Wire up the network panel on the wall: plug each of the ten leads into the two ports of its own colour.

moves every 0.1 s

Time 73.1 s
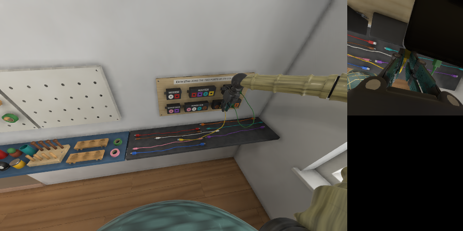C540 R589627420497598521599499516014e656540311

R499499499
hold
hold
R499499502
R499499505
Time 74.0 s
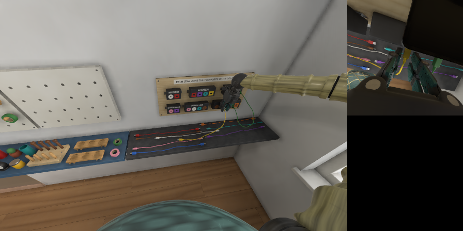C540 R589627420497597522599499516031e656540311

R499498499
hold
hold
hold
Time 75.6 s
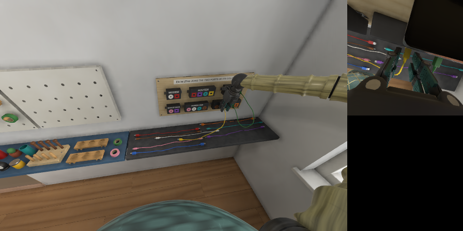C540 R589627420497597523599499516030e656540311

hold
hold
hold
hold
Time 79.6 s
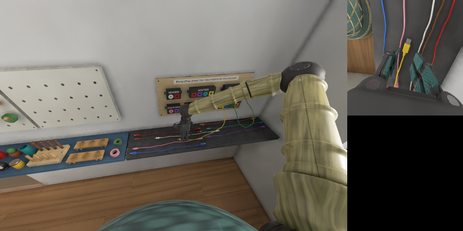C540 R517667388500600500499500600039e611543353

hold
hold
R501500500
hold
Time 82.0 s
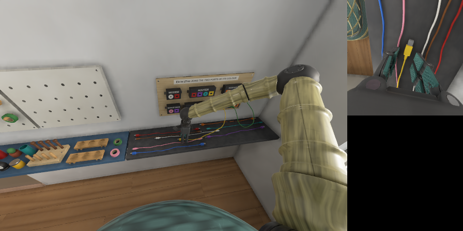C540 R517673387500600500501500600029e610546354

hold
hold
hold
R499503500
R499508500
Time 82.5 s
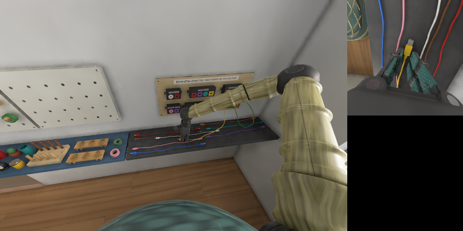C540 R517674387499600500501500600022e610546354

R500509500
hold
hold
hold
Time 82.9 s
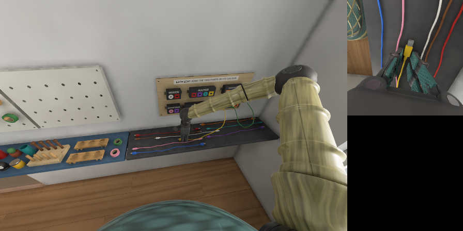C540 R517675388500600499501501600022e609547355

hold
R500506500501500501478
hold
R500506500
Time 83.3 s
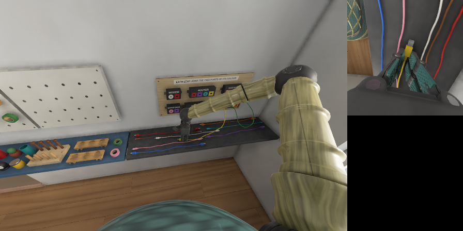C540 R517675387500600499501501600014e609547355

hold
hold
hold
hold
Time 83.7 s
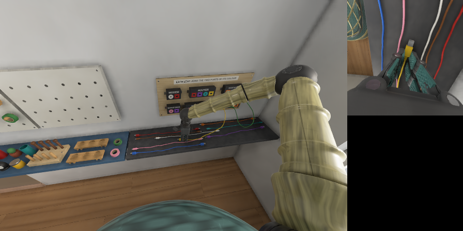C540 R517675387500600499501501600014e609547355

hold
hold
hold
R500504501
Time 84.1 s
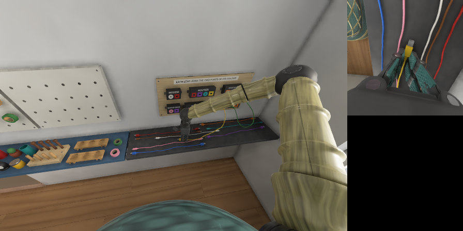C540 R517675387500600499501501600014e609547355

R500495501
R501484501e507493494
R504473499500503500500e512488490
R508466498500507500500e514484487
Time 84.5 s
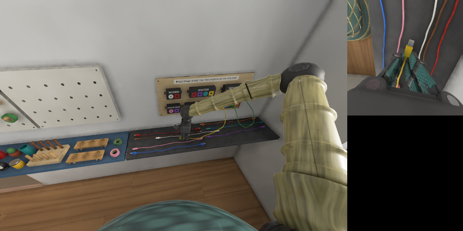C540 R518668387499600500503500600014e612543352

R513461497500512500500e519480482
R519458496500516500500e524479477
R522457496499519500500e525479475
R523456496499520500500e524481474
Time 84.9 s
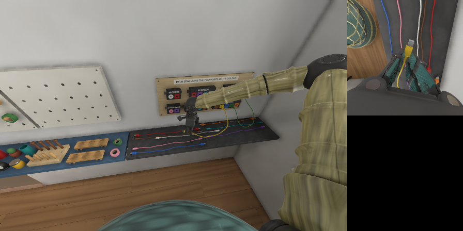C540 R526651386499600501525500597014e622535343

R524456498499519499500e524482473
R525456498499519499500e523483472
R526456500499520499500e522484472
R527456502500520500500e522486471
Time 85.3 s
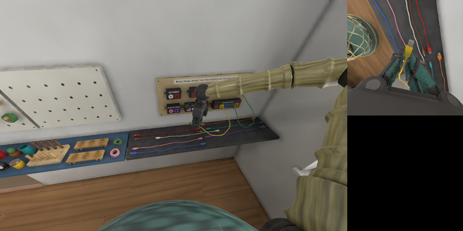C540 R536631385499600500552500585014e633527330

R528457505500519500500e521488472
R528457506499519499500e519490474
R529458507499519499500e516491476
R529460508500519499500e514492477
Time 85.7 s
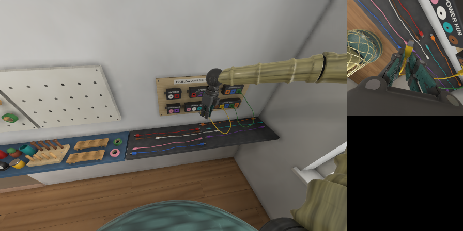C540 R549613388499600500574500567014e642523318

R527462509500520499500e511492480
R524466509499520500500
R523468511500519500500
R522471513500519499500
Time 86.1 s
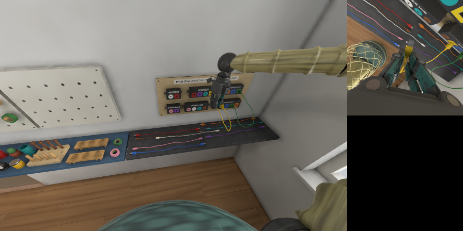C540 R560598392499600501590501543014e647520310

R516479516500519499500
R508488518500519499500e493494504
R503495522500514499500
R500498524500508500500
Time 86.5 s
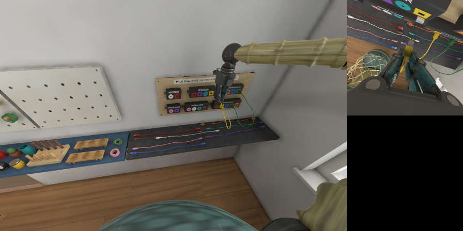C540 R565591399500600500598500520014e644517311

R498501523
R497502521
R497501513
hold
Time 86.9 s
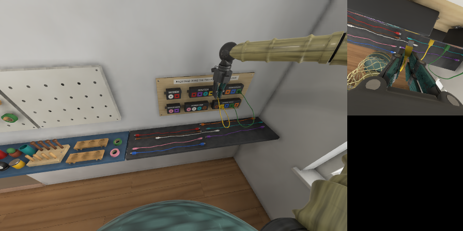C540 R564592408500600500599500516014e639515316

hold
R499499499
hold
hold
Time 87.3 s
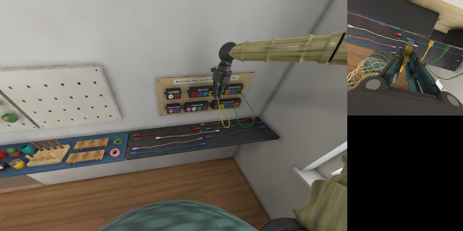C540 R564592408500600501599500516014e639515316

R500500499
hold
hold
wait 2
R500500501
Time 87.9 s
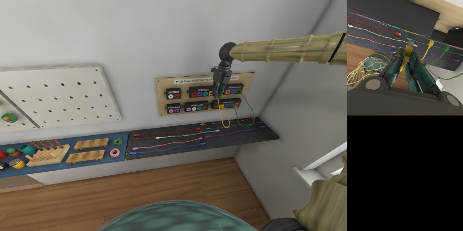C540 R564592408500600500599500516014e639515316

R498505504500500499500
R497510508499500499500e494503510
R496511510e494505511
R497510509
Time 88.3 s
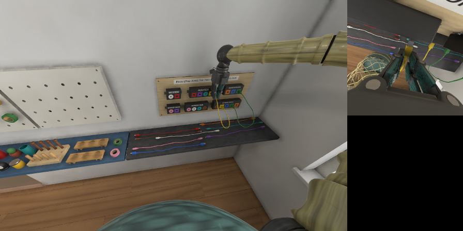C540 R563595411501600499599499516014e637517319

R498504506
R499499505
R499500505
R499499503
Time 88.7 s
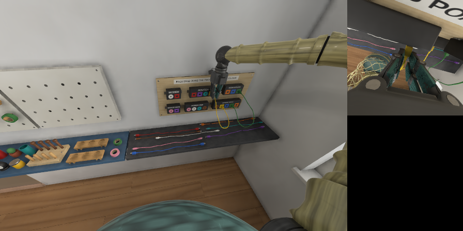C540 R563596413501600499599500516014e636517321

hold
R500500501
hold
hold
R500499502
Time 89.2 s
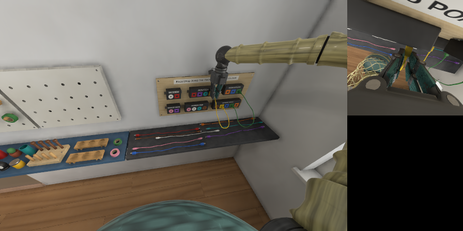C540 R563596413500600499599500516014e636517321

R499499505
R499498508
R498498511
R498498512
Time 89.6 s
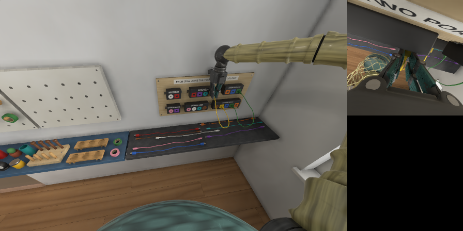C540 R562596415501600497599500516014e634517323

R498500510
R498502509
hold
R499501509
hold
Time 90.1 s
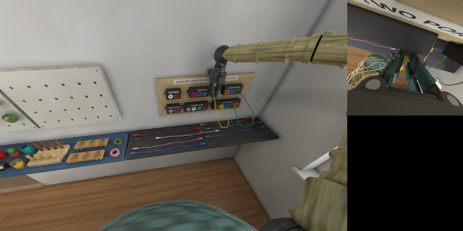C539 R562596416501600497599499516014e633516324

hold
R499500504
R499500499
R499499499e507502495
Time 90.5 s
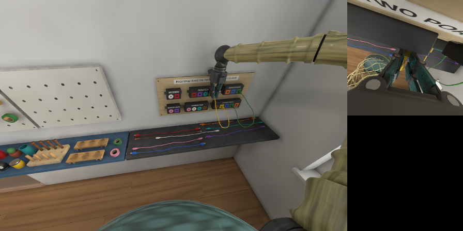C540 R562596415501600499599499516014e634516322

R500499499
hold
R500499499
hold
R499499503
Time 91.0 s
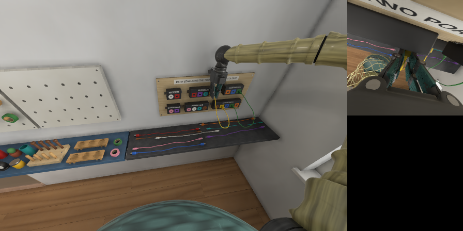C540 R562596415501600499599499516014e635517322

R499499505
R499500503
R500500500502500500516
hold
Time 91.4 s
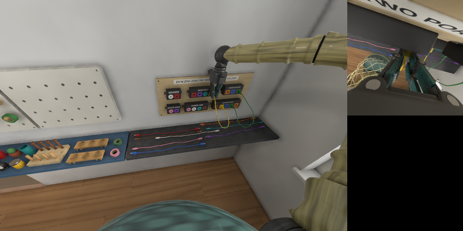C540 R562596415501600499599499516014e634517322

R499500500
hold
R499499499
hold
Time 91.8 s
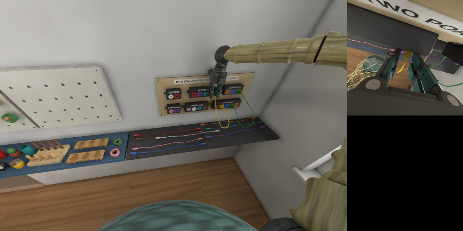C540 R562596415501600500599499516030e635517322

hold
hold
hold
R500490495
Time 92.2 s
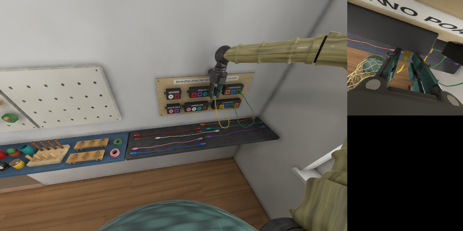C540 R562596415501600500599499516030e635517322

R501481490500501500500
R501480484500506500500e508494487
R500484478501512500500e510495484
R499491472501516500500e512494480
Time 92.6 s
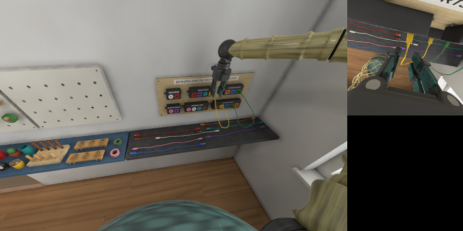C540 R563589407501600501600499504030e638514316

R500495468501518500500e513494478
R498501466501519500500e513496479
R496508468501519500500e511498483
R494515472501519500500
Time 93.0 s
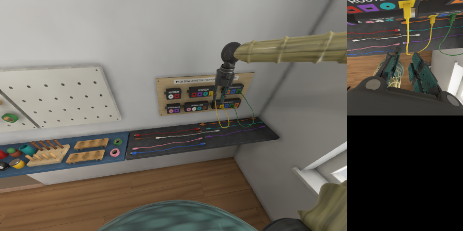C540 R562590393501600503597500475030e644512307

R493520475501519500500
R491525477500519500500
R488531478500519500500e498499502
R487540481501518500500e495501508
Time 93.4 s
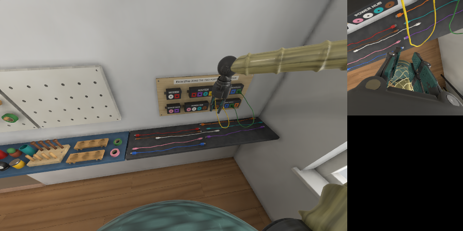C540 R558603383503600504586500449030e644511305

R486548483501517500500e491501514
R487549486500516500500e487501519
R488545490500515500503e485502520
R489541493501517500500e484502521
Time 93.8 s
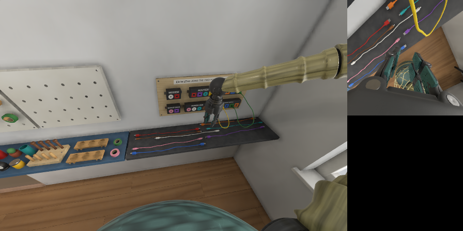C540 R553623378505600504571499430033e638511313

R490538494501518499500e483502521
R491538495500519499500e480502523
R490541495500519500504e479504525
R490544496501519500500e477507528
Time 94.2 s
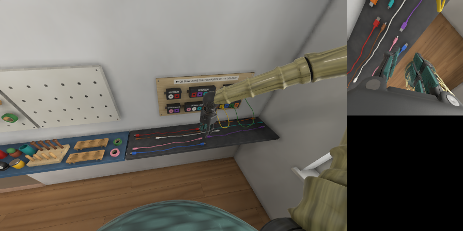C540 R548641376507600503548499412037e630512323

R489546496501519500500e475510530
R489548496501519500500e473514532
R489548496500518500503e473517532
R491539497500515500500e478516525
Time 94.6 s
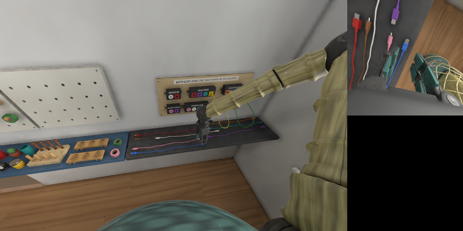C540 R544662374509600501523499403040e618518337

R494527498501510500500e485513517
R497512499501505500500e494507508
hold
hold
R499500500
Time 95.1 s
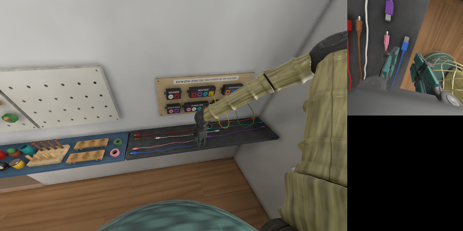C540 R543667374509600501516500401040e614521342

R499500500
hold
R500499499
hold
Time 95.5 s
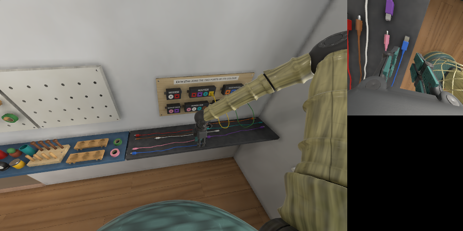C540 R543667374509600501516500401040e613521342

hold
hold
Re506506499
Re518518498
Re526527497
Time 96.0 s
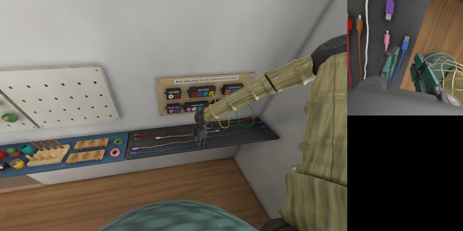C540 R543666374509600501516500401040e617524341

Re528530496
Re525530496
R499500500e523530496
Re521530496
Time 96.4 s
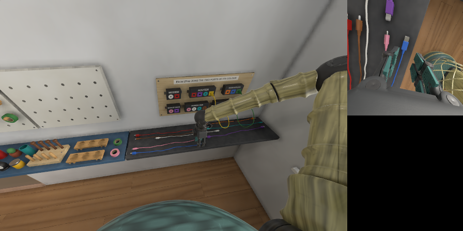C540 R543667374509600501516500401040e628537340

Re520530495
R500500500e518529495
Re517530495
Re516530495
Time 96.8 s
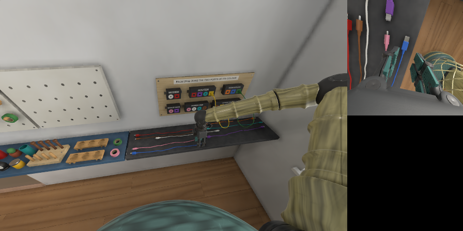C540 R543667374509600501516500401040e636550338

Re514529495
Re512528495
Re510528495
Re511528494
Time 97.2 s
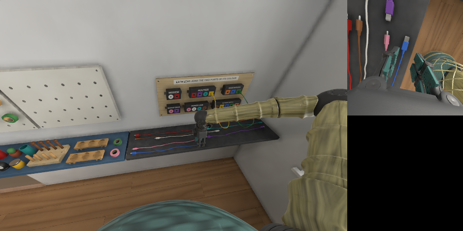C540 R543667374509600501516500401040e642562335

Re509526495
Re508525495
Re505524496
hold
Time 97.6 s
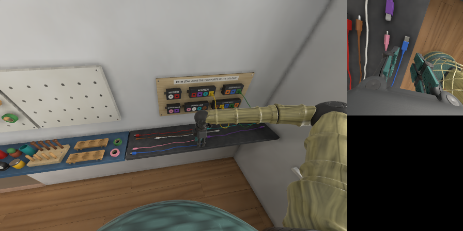C540 R543667374509600501516500401040e645573333

hold
hold
hold
hold
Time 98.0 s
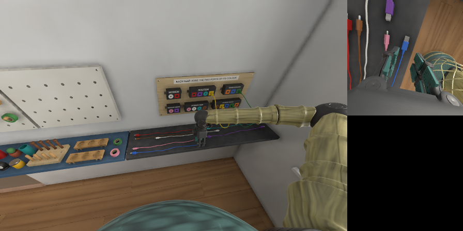C540 R543666374509600501516500401040e645573333

R501508504500499500484
R503516507
R503519506500499501500
R502517503
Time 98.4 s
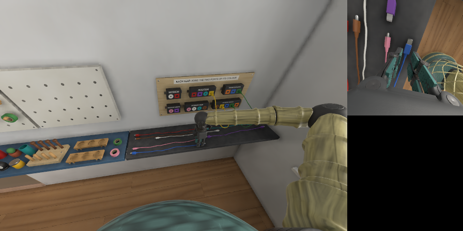C540 R544672376509600501517500401024e645575334

R501510500e500507500
R499503500e500504500
Re500504500
hold
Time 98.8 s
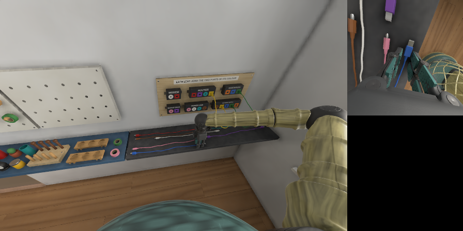C540 R544675376508600501517500402024e645577334

hold
R500502500501500500476
hold
hold
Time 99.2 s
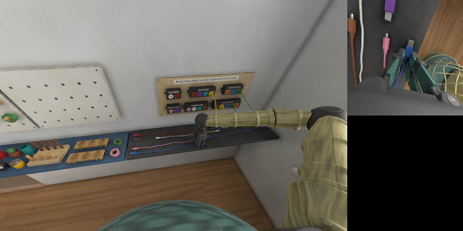C540 R544675376508600501517500402014e645578334

hold
hold
hold
R499491500
R497480501
